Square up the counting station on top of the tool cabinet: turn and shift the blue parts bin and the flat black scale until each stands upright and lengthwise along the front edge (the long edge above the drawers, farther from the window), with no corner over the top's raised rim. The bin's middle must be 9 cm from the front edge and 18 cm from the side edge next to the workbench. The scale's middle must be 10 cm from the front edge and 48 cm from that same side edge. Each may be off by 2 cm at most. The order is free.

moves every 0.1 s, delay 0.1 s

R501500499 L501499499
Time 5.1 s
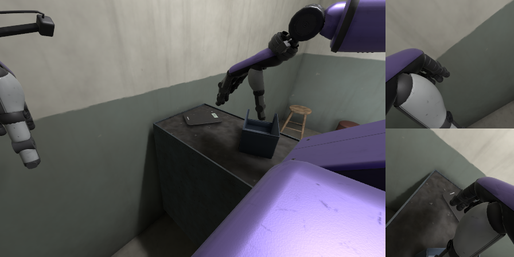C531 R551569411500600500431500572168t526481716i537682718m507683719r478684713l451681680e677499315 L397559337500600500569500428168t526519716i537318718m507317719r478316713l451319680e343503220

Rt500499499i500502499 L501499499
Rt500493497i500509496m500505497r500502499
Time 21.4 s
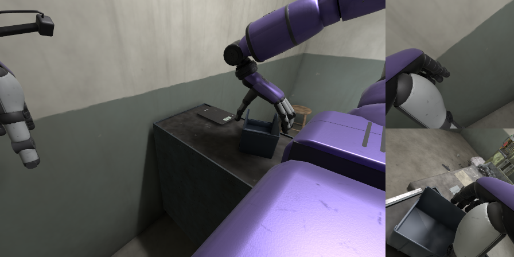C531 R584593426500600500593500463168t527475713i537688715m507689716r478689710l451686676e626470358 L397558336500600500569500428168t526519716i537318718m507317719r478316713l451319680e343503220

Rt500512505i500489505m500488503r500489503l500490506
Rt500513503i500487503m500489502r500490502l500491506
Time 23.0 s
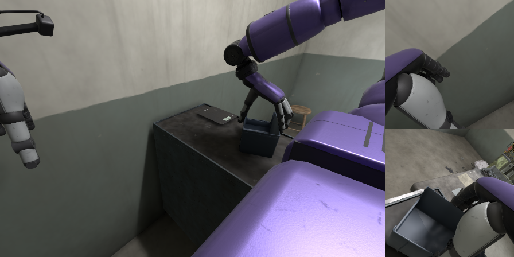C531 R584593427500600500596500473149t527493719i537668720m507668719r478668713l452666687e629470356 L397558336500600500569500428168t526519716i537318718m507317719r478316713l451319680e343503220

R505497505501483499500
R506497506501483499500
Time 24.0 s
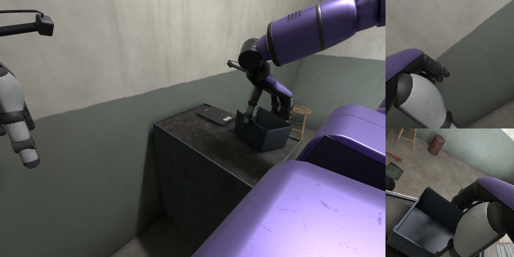C531 R589593436499600499591501540148t527494719i537668720m507668719r478668713l452666687e646476344 L397558336500600500569500428168t526519716i537318718m507317719r478316713l451319680e343503220

R509497509501484500500
R510497509501485500500
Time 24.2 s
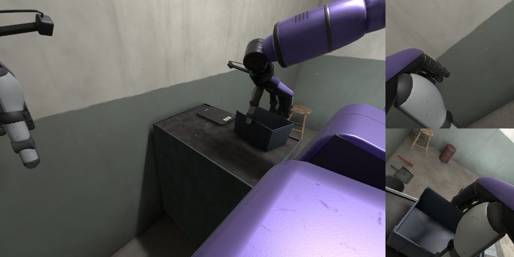C531 R590593438500600499585501553148t526494719i537668720m507668719r478668713l452666687e651477340 L397558336500600500569500428168t526519716i537318718m507317719r478316713l451319680e343503220

R510497508502487499500
R508497506502490499500t500509501i500494500m500496500r500497500
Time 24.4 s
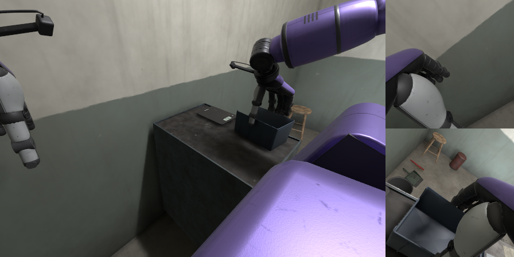C531 R592593441499600499578501563148t526494719i537668720m507668719r478668713l452666687e654479337 L397558336500600500569500428168t526519716i537318718m507317719r478316713l451319680e343503220

R505497504501494500500
R504497502501498500500
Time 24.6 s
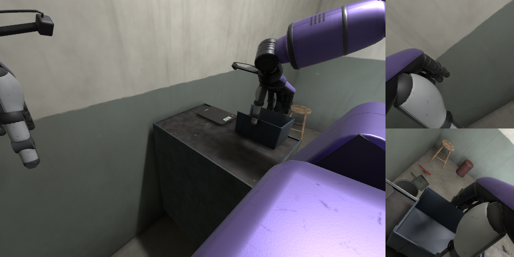C531 R593593442500600499573501568147t526494719i537667720m507667719r478667713l452666687e656479335 L397558336500600500569500428168t526519716i537318718m507317719r478316713l451319680e343503220

Rt500510502i500494501m500495500r500497500l500498501
hold
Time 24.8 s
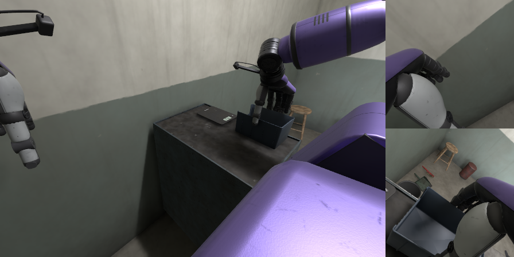C531 R594593443500600499572501569146t526495719i537667719m507667719r478666713l452666687e656479335 L397558336500600500569500428168t526519716i537318718m507317719r478316713l451319680e343503220

hold
R501500499t500506501i500496501m500498500r500499500l500501500
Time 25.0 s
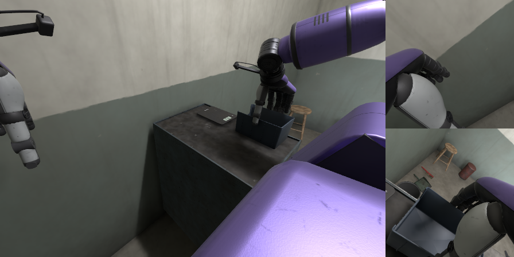C531 R594593443500600500572500569146t526494719i537667720m507667719r478666712l452664688e656479335 L397558336500600500569500428168t526519716i537318718m507317719r478316713l451319680e343503220

R501501499t500501500i500500499m500501500r500501500
R501500499t500499500i500502500m500502500r500502500l500503499
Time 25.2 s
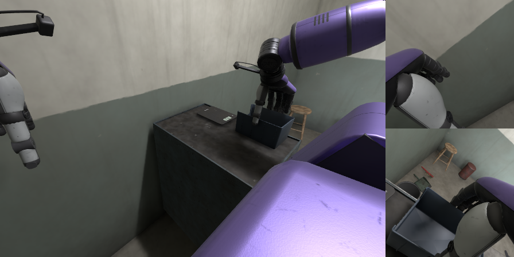C531 R594593443499600500572500569147t525494719i537667720m507667719r478666712l452664688e656479335 L397558337500600500569500428168t526519716i537318718m507317719r478316713l451319680e343503220

R501498499t500498500i500503500m500503500r500503500l500505498
R501491499t500497500i500504500m500504500r500504500l500505498
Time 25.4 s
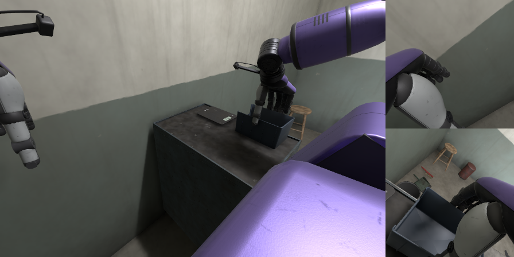C531 R594593443500600500572500569150t525492718i537669719m507668719r478667712l452666687e656479335 L397558337500600500569500428168t526519716i537318718m507317719r478316713l451319680e343503220

R501481499t501492498i500510500m500511500r500511500l499510495e490495511
R501467499t501483493i500517496m500518497r500519497l500512494e489491506
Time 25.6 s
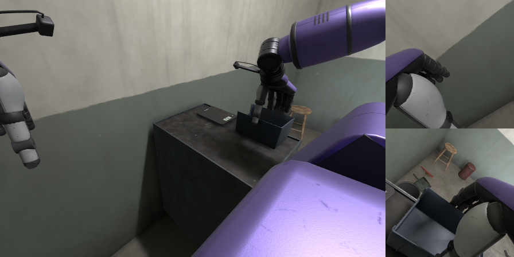C531 R594591443500600500573500569156t525490718i537672719m507671719r478671713l452669686e655478333 L397558336500600500569500428168t526519716i537318718m507317719r478316713l451319680e343503220

R501455498t501487495i500512496m500515497r500517497
R500450491500499500500t500493497i500511495r500509498l500507496e498500503
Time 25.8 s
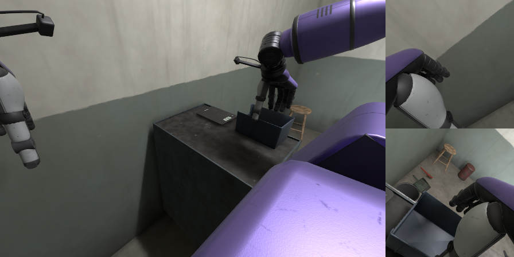C531 R594583443500600500573500569168t527479714i537681719m507684717r478684711l452676682e655476330 L397558337500600500569500428168t526519716i537318718m507317719r478316713l451319680e343503220

R498452483l499507496e504507504
R497459472e502503501
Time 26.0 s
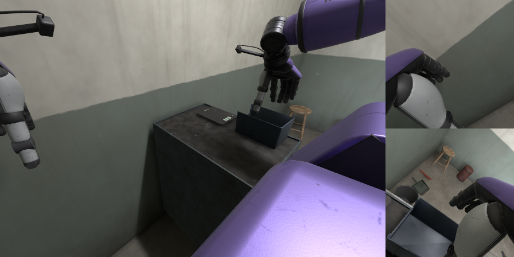C531 R594572440500600501572500569168t526476713i537683718m507688716r478689710l452679681e659477326 L397559337500600500569500428168t526519716i537318718m507317719r478316713l451319680e343503220

R496465463l499506496e506509504
R496470463e503507505
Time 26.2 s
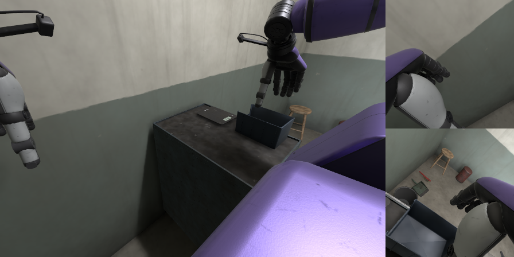C531 R592563434500600502572499569168t526476713i537685717m507689716r478689710l451684678e662480322 L397559337500600500569500428168t526519716i537318718m507317719r478316713l451319680e343503220

R497476467e495496504
R498484476l499505497e490492508
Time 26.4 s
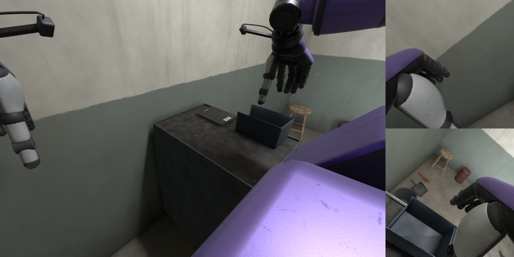C531 R591557426500600503572498569168t526476713i537685717m507689716r478689710l452682679e664480318 L397559337500600500569500428168t526519716i537318718m507317719r478316713l451319680e343503220

R499490486
R500496494l499504498
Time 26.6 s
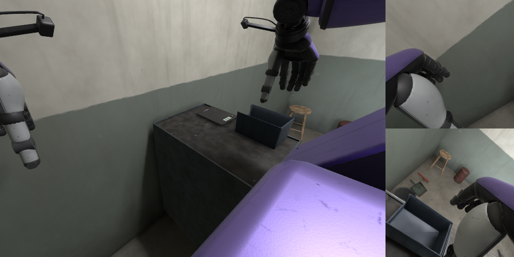C531 R591554422500600503572498569168t526476713i537685717m507689716r478689710l451684678e665480316 L397559337500600500569500428168t526519716i537318718m507317719r478316713l451319680e343503220

R501499498
R501500499498500500500
